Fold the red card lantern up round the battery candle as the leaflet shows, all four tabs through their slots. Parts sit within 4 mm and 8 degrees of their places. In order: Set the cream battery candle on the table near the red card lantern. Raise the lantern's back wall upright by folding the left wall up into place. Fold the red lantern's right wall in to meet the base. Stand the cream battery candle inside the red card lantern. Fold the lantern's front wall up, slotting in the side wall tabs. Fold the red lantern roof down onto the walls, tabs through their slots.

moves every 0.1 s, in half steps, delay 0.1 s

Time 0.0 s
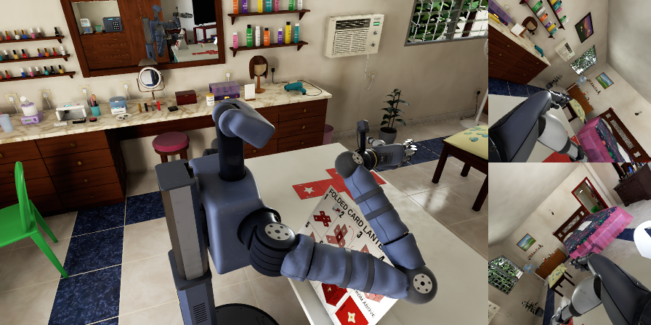C532 R612610459535514593594499465096t515488623i521606624m504606625r487607622l472604602e598654367 L522657576599499487487500401096t515512623i521394624m504394625r487393622l472396602e461722509

hold
R500494500 L500494500
R500480500e500482500 L500480500e500482500
R500464500e500464500 L500464500e500464500
R497452499e501454502 L499452498e499454503
R499450498e502454503 L499450498e500456507
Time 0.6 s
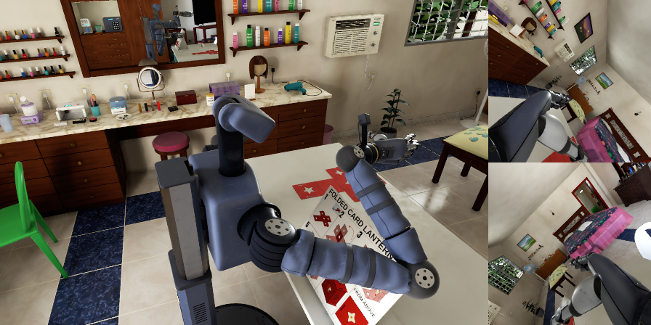C532 R612603459535514593594498465096t515488623i521606624m504606625r487607622l472604602e598648367 L522650576599499487487500401096t515512623i521394624m504394625r487393622l472396602e461715510

R500454500e501456502 L500454500e500458504
R500460500e500460500 L501460502e500460500
R500470500e497466495 L500470500e500462488
Re497482495 Le501476487
hold
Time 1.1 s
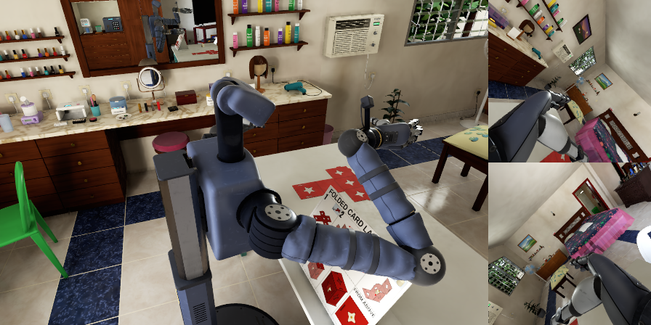C532 R612594459535514593594498465096t515488623i521606624m504606625r487607622l472604602e598638367 L522641576599499487487500401096t515512623i521394624m504394625r487393622l472396602e461706508

hold
R501498502
hold
hold
B500500503
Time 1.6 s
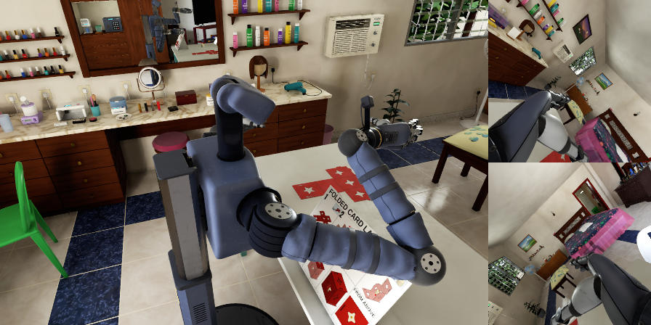C532 R612594460535514593594498465096t515488623i521606624m504606625r487607622l472604602e598638367 L522641576599499487487500401096t515512623i521394624m504394625r487393622l472396602e461706508

B501500509
B502500516
B502500522
R499500503 L499500503 B502500528
B503500534
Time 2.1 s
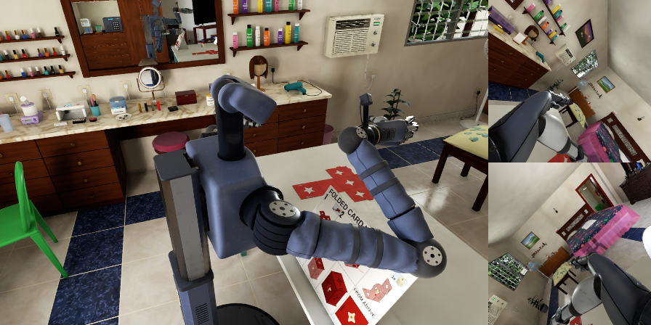C532 R610594468529514595596499471096t515488623i521606624m504606625r487607622l472604602e602638375 L514641579600499493493500400096t515512623i521394624m504394625r487393622l472396602e457706508

B504500540
L498500501 B504500545
B505500550
B506500555
R498500501 B506500560
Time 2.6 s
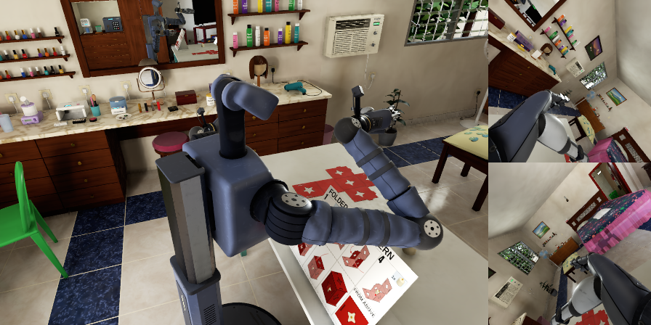C532 R604594491512514598599498488096t515488623i521606624m504606625r487607622l472604602e612638398 L489641583599499511511500401096t515512623i521394624m504394625r487393622l472396602e446706503

R499500503 B506500565
B506500569
L497500499 B507501572
B507501575
B508501578
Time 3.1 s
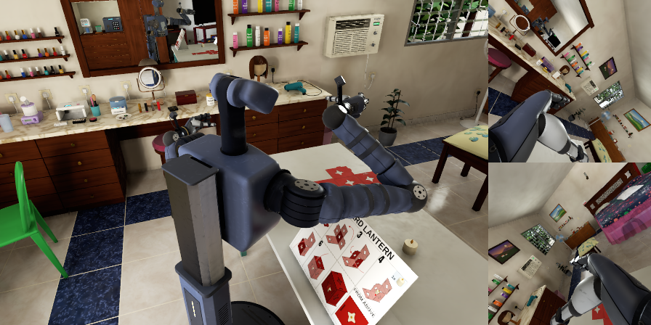C532 R587594523486514598599499514096t515488623i521606624m504606625r487607622l472604602e619638435 L452641582593499536536500407096t515512623i521394624m504394625r487393622l472396602e431706493

B508501581
B508501583
B508501584
B508501585
B508501586
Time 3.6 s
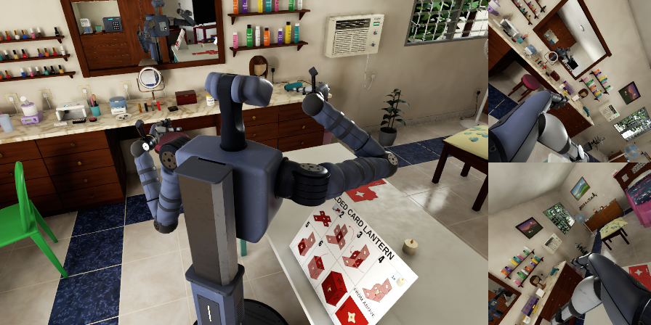C532 R557594553456514589590499544096t515488623i521606624m504606625r487607622l472604602e615638480 L411641568578499563563500422096t515512623i521394624m504394625r487393622l472396602e418706477

B508501587
B508501586
B508501585
B508501583
B508501582
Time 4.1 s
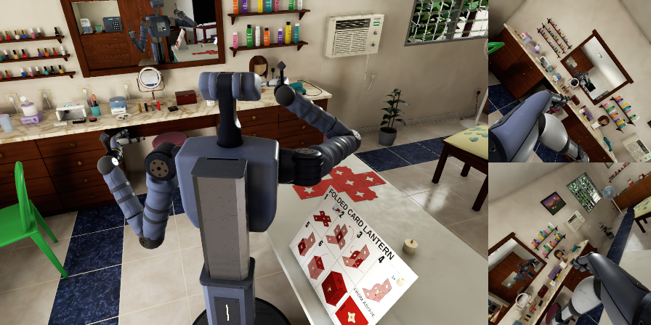C532 R518594573430514571571499570096t515488623i521606624m504606625r487607622l472604602e596638522 L375641541554499584584500446096t515512623i521394624m504394625r487393622l472396602e410706457

B507501580
B507501577
B507501574
B507501571
B506501567
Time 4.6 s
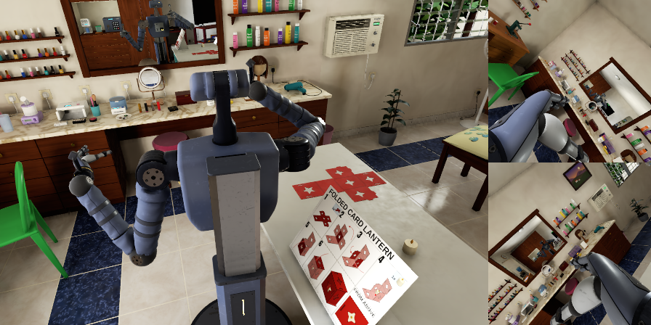C532 R479594580413514548548499588096t515488623i521606624m504606625r487607622l472604602e568638553 L351641508528499596596500472096t515512623i521394624m504394625r487393622l472396602e409706438

B506501563
B505501559
B505501554
B504501548
L501498502 B504501543
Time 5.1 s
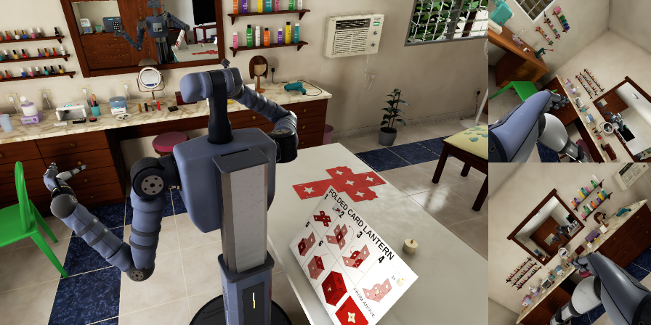C532 R450594578405514528528498596096t515488623i521606624m504606625r487607622l472604602e543638570 L340641480506499600600500494096t515512623i521394624m504394625r487393622l472396602e411706424

R503500501 B503501538
B503501532
B502501525
L501500502 B502501519
B501501514
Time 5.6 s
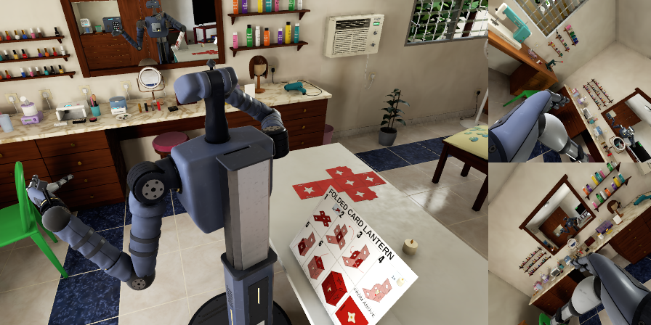C532 R435594574403514518518498598096t515488623i521606624m504606625r487607622l472604602e529638577 L337641465495499600600500505096t515512623i521394624m504394625r487393622l472396602e414706417

R503500501 L501500502 B501501508
B502501500
B507501490
B514500478
R499502506 L499500506 B522500465
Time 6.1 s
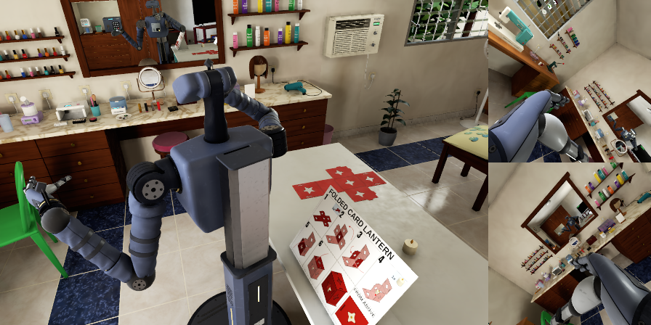C532 R435594576403514518518498598096t515488623i521606624m504606625r487607622l472604602e528638579 L335641468496499600600500504096t515512623i521394624m504394625r487393622l472396602e412706420

R500502507 L499502510 B529499453
R502502506 B536498442
B542497433
L502498503 B547497427
R503502505 B551496422
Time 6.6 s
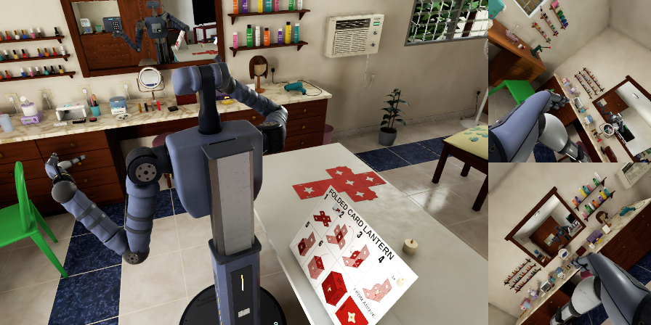C532 R451594602408514537537498593096t515488623i521606624m504606625r487607622l472604602e543638586 L332641516515499599599500485096t515512623i521394624m504394625r487393622l472396602e398706453

L500500504 B554495417
B557495415
B558494416
B558494417
B556494420
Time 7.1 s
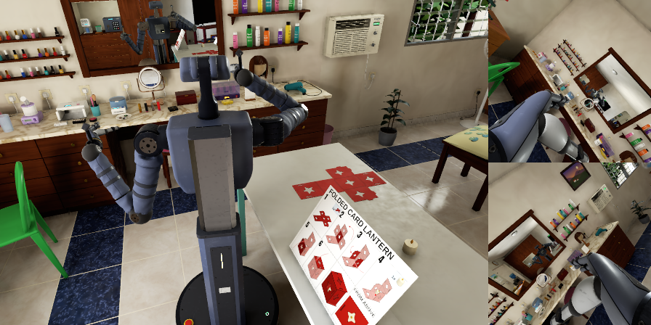C532 R486594634423514563563498577096t515488623i521606624m504606625r487607622l472604602e569639590 L346641587544499590590500456096t515512623i521394624m504394625r487393622l472396602e390706507

B554495425
B551495430
R501498497 B547496437
B542496445
R498498497 L500498496 B536497453
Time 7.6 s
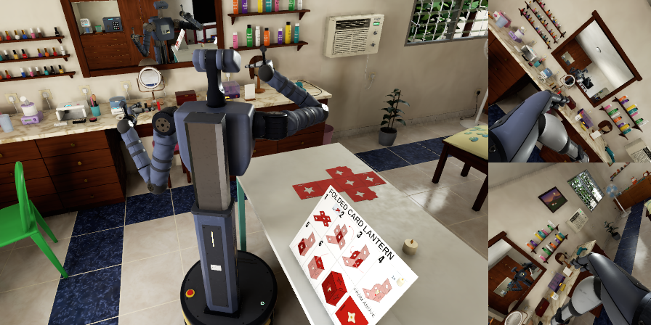C532 R522595652442514580581499559096t515488623i521606624m504606625r487607622l472604602e591639588 L376641643566500575575500434096t515512623i521394624m504394625r487393622l472396602e397706554

L498498494 B529497462
B521498473
L497498495 B514498483
R493498497 L494500494 B506498492
B501498495
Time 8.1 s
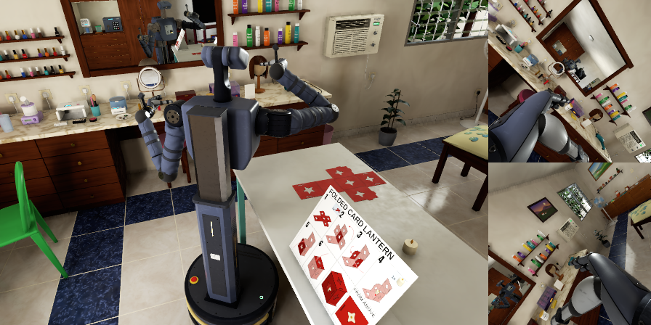C532 R536595657450514585586499551096t515488623i521606624m504606625r487607622l472604602e599639587 L389641662573500569569500427096t515512623i521394624m504394625r487393622l472396602e402706571

B499498492
B500498484
B500498476
R506500501 B500498471
L503498501 B500498467
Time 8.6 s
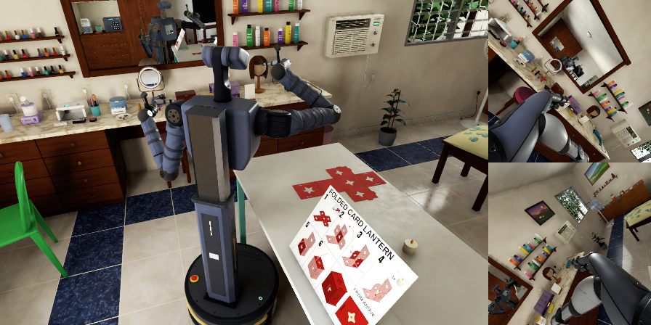C532 R543594653455514588589499545096t515488623i521606624m504606625r487607622l472604602e601639580 L397641666577500564564500423096t515512623i521394624m504394625r487393622l472396602e404706575

B500498462
R501500497 L500500500 B500498456
B500498451
L503500501 B499498446
B499498442
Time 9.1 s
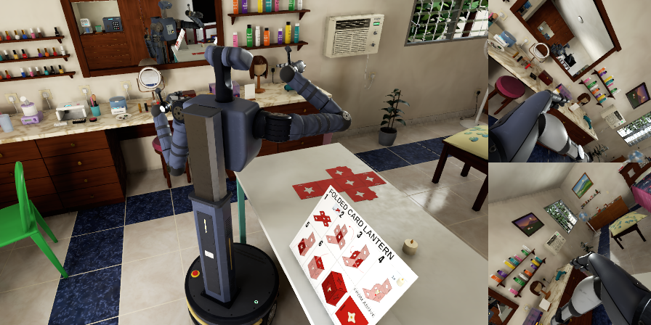C532 R562594640471514595595499530096t515488623i521606624m504606625r487607622l472604602e607639558 L420641678586499550550500414096t515512623i521394624m504394625r487393622l472396602e412706587

B499498436
B500498432
R502500499 B499498429
L503500501 B499498427
B499498424
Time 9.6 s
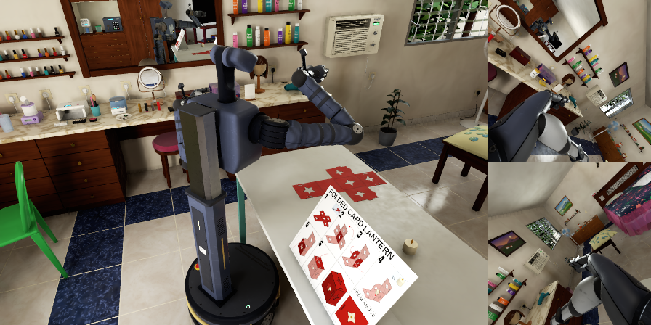C532 R586594615496514599600499505096t515488623i521606624m504606625r487607622l472604602e608639524 L458641688596500527527500404096t515512623i521394624m504394625r487393622l472396602e427706602

B498498420
B498498419
B498498416
B498498414
B497497414
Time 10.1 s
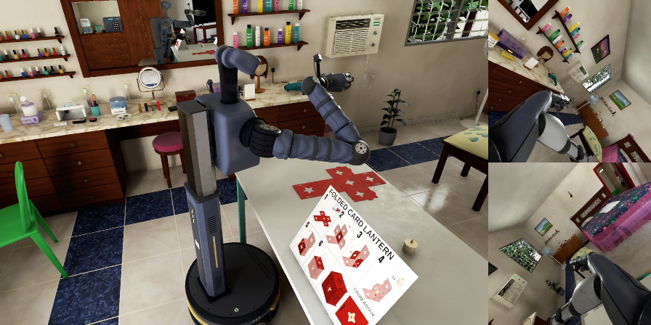C532 R604594578526514596597499474096t515488623i521606624m504606625r487607622l472604602e598639485 L505641686600499496496500400096t515512623i521394624m504394625r487393622l472396602e449706614

B498497413
L499498498 B498497413
B498497414
B498497415
B499497416
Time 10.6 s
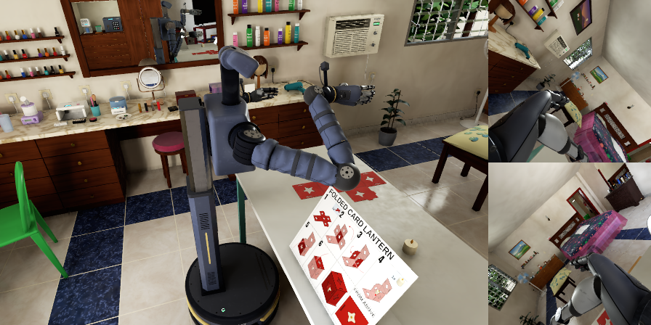C532 R610594535555514582583499445096t515488623i521606624m504606625r487607622l472604602e575639449 L551641669593499465465500406096t515512623i521394624m504394625r487393622l472396602e475706618

B499497418
B499497421
B499496424
L498500501 B499496427
B499496431
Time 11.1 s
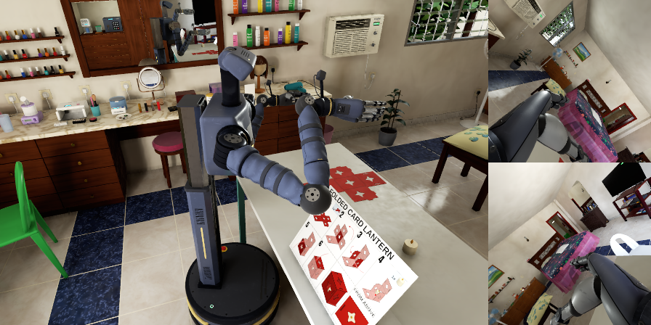C532 R604594496576514563564499423096t515488623i521606624m504606625r487607622l472604602e545639424 L586641642579499439439500421096t515512623i521394624m504394625r487393622l472396602e499706615

B499496434
L498500501 B500496438
B500496443
B500496449
B500496454
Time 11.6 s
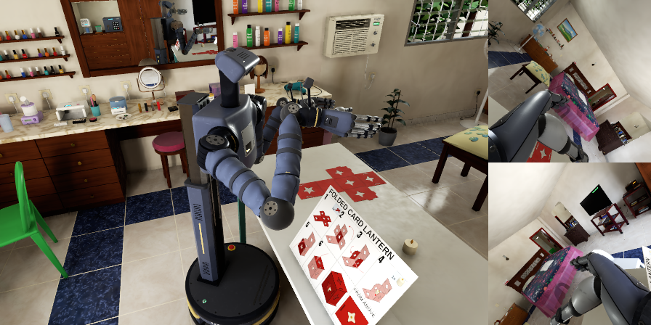C532 R592594469589514544545499411096t515488623i521606624m504606625r487607622l472604602e518639411 L606641615564499423423500436096t515512623i521394624m504394625r487393622l472396602e515706608

L499500503 B500496458
B500496464
R501500502 B501496470
L498500501 B501496476
B500496484
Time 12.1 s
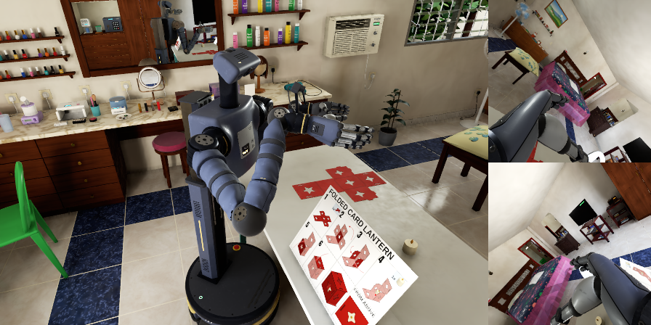C532 R582594454594514532533499406096t515488623i521606624m504606625r487607622l472604602e502639407 L615641598553499415415500447096t515512623i521394624m504394625r487393622l472396602e524706602

R502500503 L499500503 B500496490
B500496494
hold
hold
B500500500
Li501500500r500505501
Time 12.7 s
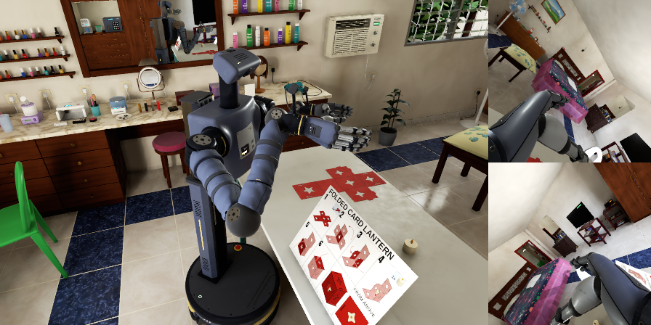C532 R581594453594514531531499405096t515488623i521606624m504606625r487607622l472604602e500639406 L616641595551499414414500449096t515512623i521394624m504394625r487393622l472396602e525706601

Lm501500500r500528499l501515506
Li502500500m502500500r501559478l505546502
Lr502557452l507562477
Lr503531449l505544453
Ll502515461
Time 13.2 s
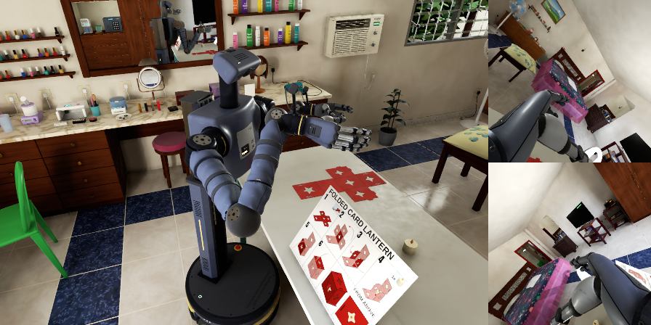C532 R581594453594514531531499405096t515488623i521606624m504606625r487607622l472604602e500639406 L616641595551499414414500449096t515512623i523395624m506394625r490459586l478456592e525706602

Ll500500480
hold
L502504492503502501500t500494501i500508501m500507500r500500499l501500497
L509512469507504500500t500490501m500510500
L518522442513506501500t500492501i500507500m500505500
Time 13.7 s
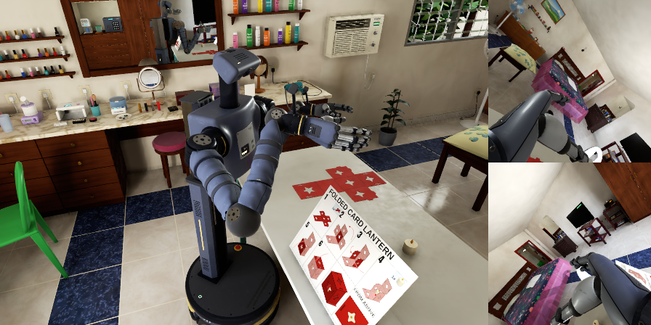C532 R581594453594514531531498405096t515488623i521606624m504606625r487607622l472604602e500639406 L617642594551501414414501449094t515508624i523400625m506398625r490460567l478461560e525706601

L524532418515508502500t500497501i500501500
L529538404521510503500t500488501i500506501m500506500r500500498l500500498e502502492
L530542394523512502500t500499500i501501500m500503500r501500500l501500500e505496508
L529544389524514504500e518498503
L531546388524514504500r500500501l500500501
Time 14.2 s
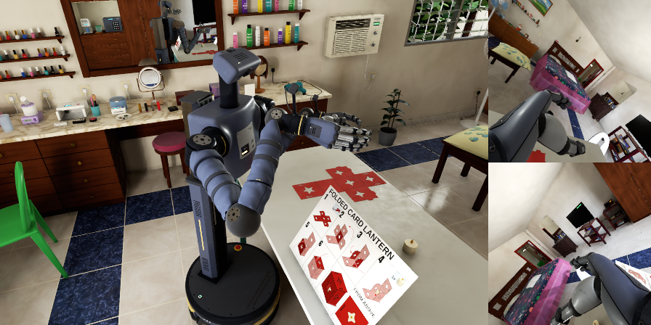C532 R581594453594514530531499405096t515488623i521606624m504606625r487607622l472604602e500639406 L624652569542517411409507458078t515498625i524406626m506405625r490460566l479461559e528706599

L534546386525512503500i500499500
L534546386525512503500
L533544387524514504500
L533544387524514504500
L532546385525512503500
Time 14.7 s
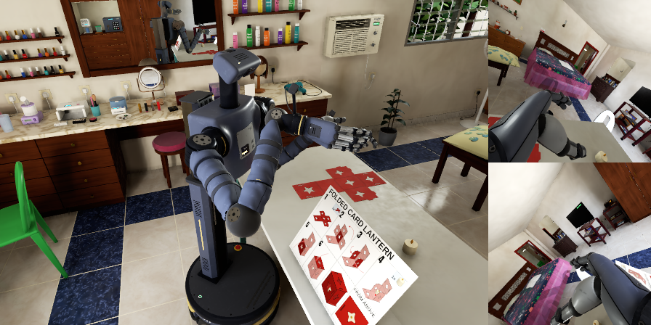C532 R581594453594514530531499405096t515488623i521606624m504606625r487607622l472604602e500639406 L633665539530538413405511472082t515502625i524404625m506404625r490460566l478461560e540706590

L533546384525512503500
L533546384524512504500e561482466
L533546384524512504500e565476468
L533546387524512504500
L533544387524514504500e559470444
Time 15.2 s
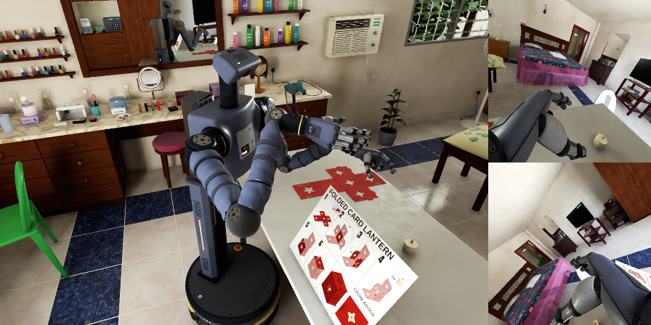C532 R581594453594514530531499405096t515488623i521606624m504606625r487607622l472604602e500639406 L641678508519558421402513486082t515502625i524404625m506404625r490460566l478461560e555701578

L531544388525514503500e568460455
L530540398528514503500e567454453
L527536412525512503500e559454451
L522532422518510503500e548458460
L518534432511506502500e539462468
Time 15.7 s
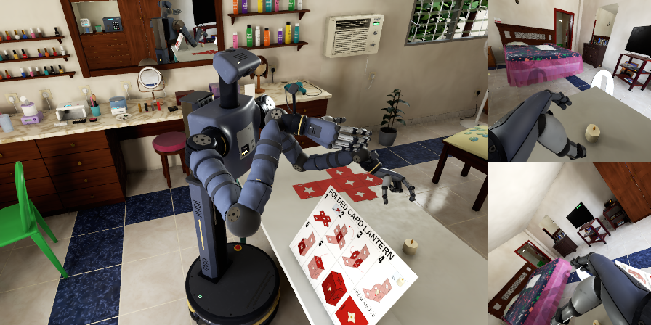C532 R581594453594514530531499405096t515488623i521606624m504606625r487607622l472604602e500639406 L649690482508576435401512502082t515502625i524404625m506404625r490460566l478461560e572690566

L517538437508504502500e535462473
L518542439507504503500e535460473
L519544443508504502500e527462464
L517544449508504502500e516466454
L514536455508504502500e508472452
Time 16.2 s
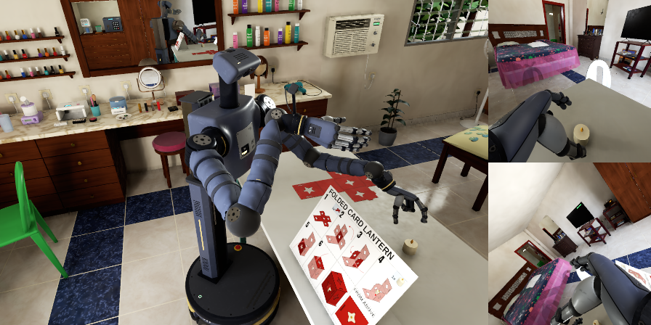C532 R581594453594514530531499405096t515488623i521606624m504606625r487607622l472604602e500639406 L654701465503582442401510508082t515502625i524404625m506404625r490460566l478461560e579680557

L507526467506504501500e504480462
L502512485
hold
hold
L500500500
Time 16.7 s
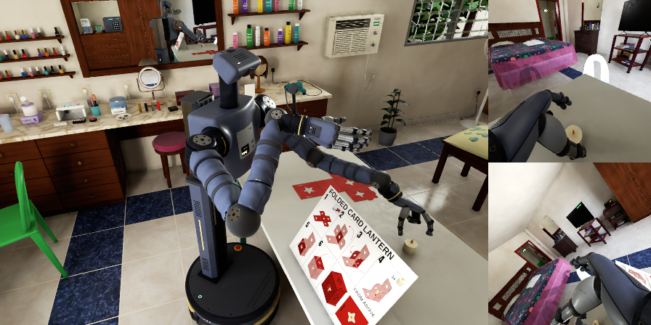C532 R581594453594514531531498405096t515488623i521606624m504606625r487607622l472604602e500639406 L655706460501583445401509511082t515502625i524404625m506404625r490460566l478461560e580678552

hold
hold
L501518502t500496500i500505500m500505500
L499536503
L499542503t500496500i500505500m500505500
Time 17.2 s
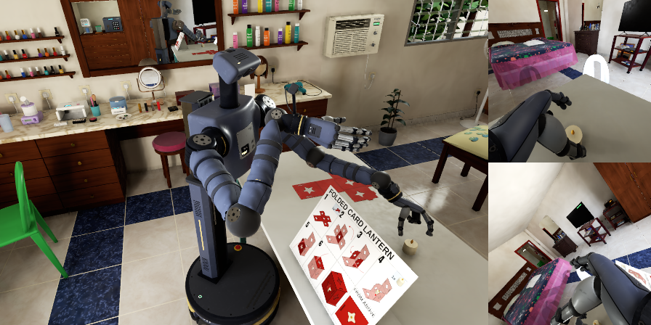C532 R580594453594514531531499405096t515488623i521606624m504606625r487607622l472604602e500639406 L656708460501583445401509510077t515500625i524407625m506407625r490460566l478461560e579678552

L500534500500498500500t500496500i500503500m500503500
L500530500
L500530500t500499500
L501530502t500496500i500503500m500503500
L500530500t500490500i499506500m500506499r500500497l501500497
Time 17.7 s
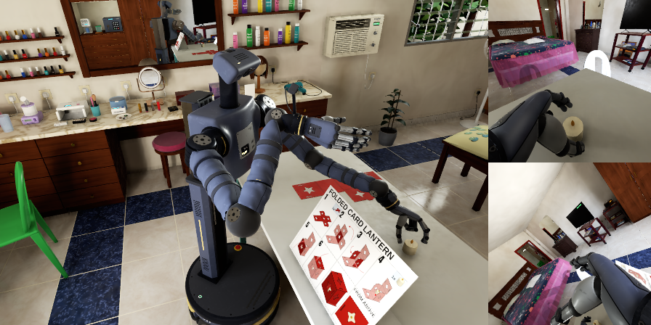C532 R581594453594514531531499405096t515488623i521606624m504606625r487607622l472604602e500639406 L656717460502583445401509510069t515495625i524411625m506411625r490460566l478461560e577679550

L498528501t500501500i500499500m501500500r500499500l501500500
L498522501t500504500i500497500r500500501
L500514500l500500501
L500504500
hold
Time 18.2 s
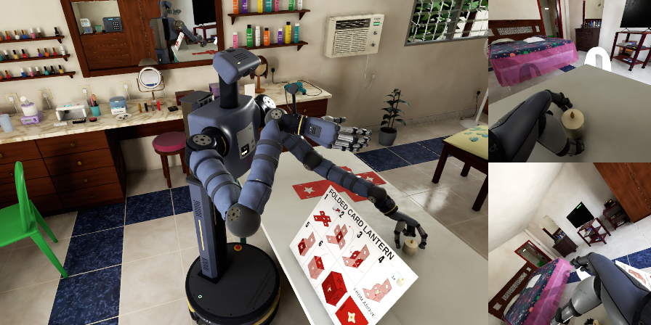C532 R581594453594514531531499405096t515488623i521606624m504606625r487607622l472604602e500639406 L655723460502583445401509510068t515495625i524411625m507412625r490460566l479461560e577680549

Lt500497500i500504500m500504500
Li500505500m500505500
Lt500497500i500505500m500505500
Lt500497500i500505500m500505500
Lt500497500i500505500m500505500
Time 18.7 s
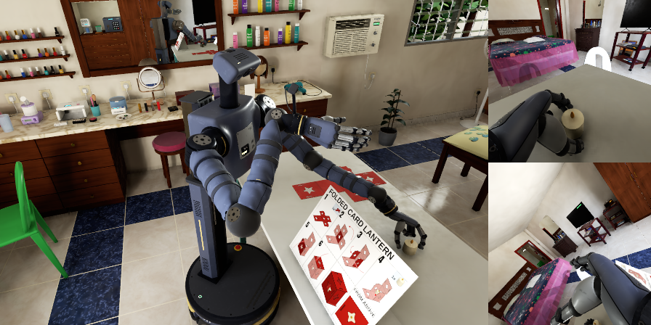C532 R581594453594514531531499405096t515488623i521606624m504606625r487607622l472604602e500639406 L655723460502583445401509510059t515492625i524417625m507418625r490460566l479461559e577680549

Lt500497500i500505500m500505500
Lt500496500i500505500m500505500
Li500505500m500505500
Lt500496500i500505500m500505500
Lt500496500i500505500m500505500
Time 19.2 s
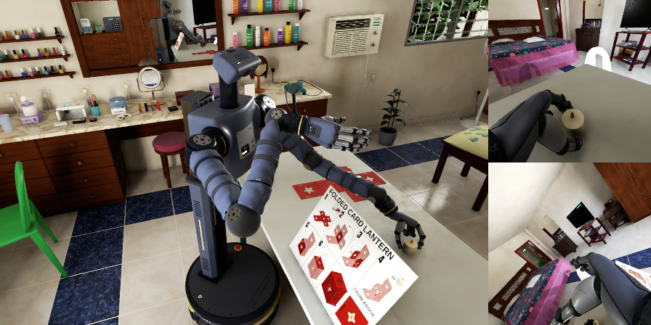C532 R581594453594514531531499405096t515488623i521606624m504606625r487607622l472604602e500639406 L656723460502583445401509510046t515487625i524425625m507426625r490460566l479461559e577680549

Lt500496500i500505500m500505500
Lt500500499i500502500m500505500
Lt500495499m500502499
Lt500488498i500504499m499503498r500500498l500500498
Lt501481497i499507498m499506497r500500497
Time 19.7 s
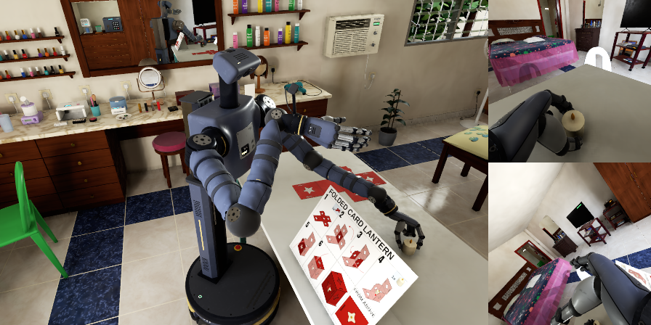C532 R581594453594514531531499405096t515488623i521606624m504606625r487607622l472604602e500639406 L656723460502583445401509510041t515485624i524428626m506429625r490460566l479461559e577680549

Lt501482497i499508498m500508497r500500497l501500497
Lt502482497i499510498m500509498r500500497
Lr500500497l501499498
Lr500500497l501500498
Li499509498r500500497l500500498
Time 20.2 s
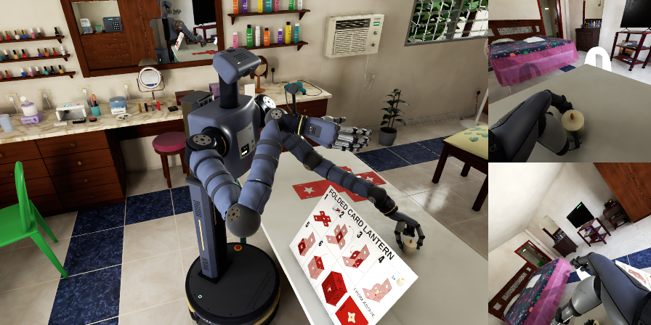C532 R581594453594514531531499405096t515488623i521606624m504606625r487607622l472604602e500639406 L656723460502583445401509510039t515484624i524429625m506430625r490460560l479460555e577680549

hold
Lt501481497r500499497l500500498
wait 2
L500478500r499499499l500499499
L500454500
L498438501
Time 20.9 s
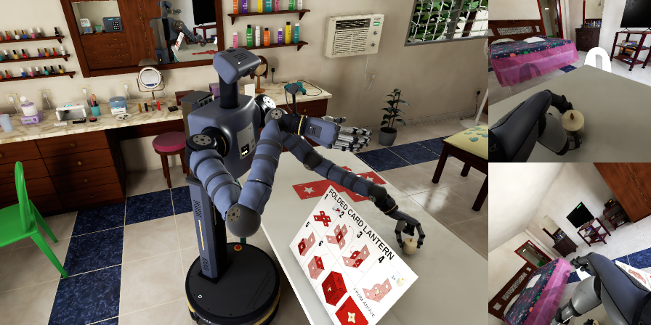C532 R581594453594514531531499405096t515488623i521606624m504606625r487607622l472604602e500639406 L656719460502583445401509509039t515484624i524429625m506430625r490459557l478460552e577680550

L496438505r500498499l500499499
L486446516e509504530
L474458530
L459476547500498500500
L446490560500494500500
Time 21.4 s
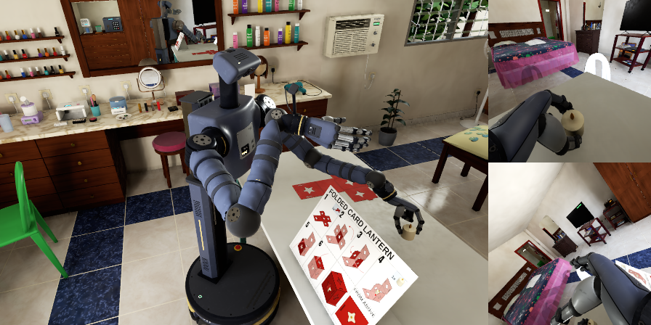C532 R581594453594514531531499405096t515488623i521606624m504606625r487607622l472604602e500639406 L650706466503583445401509509039t515484624i524429625m506430625r490457556l478459551e577683560

L434502572500494500500
L428504581500494500500
L426506585501494502500
L426506585501494502500e456532587
L426506585500494500500e454526588
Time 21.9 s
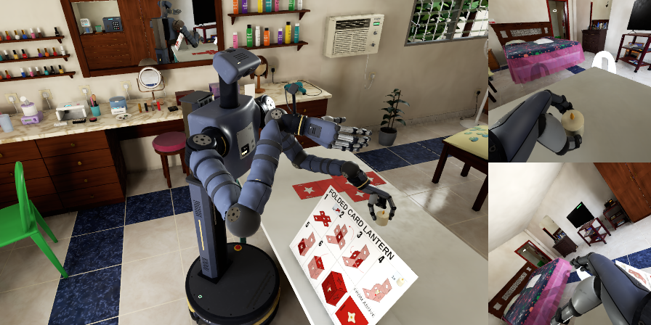C532 R581594453594514531531499405096t515488623i521606624m504606625r487607622l472604602e500639406 L631707487506584445400509502039t515484624i524429625m506430625r490457556l478459551e565696581

L426504585500494500500e448522587
L425506583501494502500e445516585
L425506583501494502500e441508587
L426506585500494500500e437502587
L427506584500494500500e435494588
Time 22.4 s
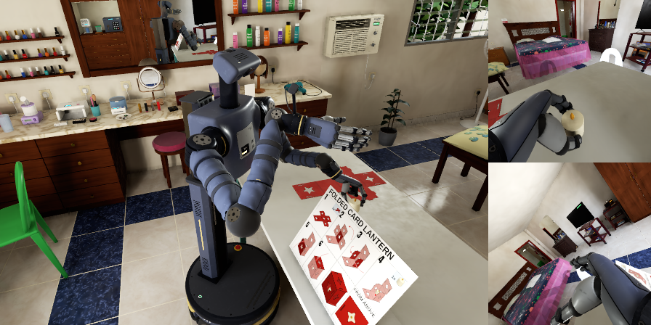C532 R581594453594514531531499405096t515488623i521606624m504606625r487607622l472604602e500639406 L611708509509584446400509496039t515484624i524429625m506430625r490457556l478459551e550699604

L432506576500494500500e438488582
L441506568500494500500
L453512553
L465518539501498502500
L481532522
